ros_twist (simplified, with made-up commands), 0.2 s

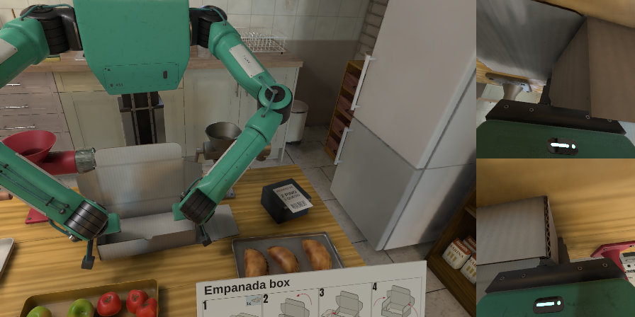R 471 -189 19, -58 5 -81, -8 -100 0, 9. L 472 63 21, -68 6 -74, -7 -100 -1, 14. Base. Camera 1157 -94 717, -75 34 -57, 37 93 7

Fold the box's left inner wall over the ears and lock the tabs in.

right_twist: {linear: {x: 0.000, y: 0.000, z: 0.000}, angular: {x: 0.00, y: 0.00, z: 0.00}}
right_gripper: {position: 0.000}
left_twist: {linear: {x: 0.039, y: -0.004, z: 0.149}, angular: {x: -0.03, y: -0.48, z: -0.05}}
left_gripper: {position: 0.019}
cmd_vel: {linear: {x: 0.000, y: 0.000}, angular: {z: 0.00}}
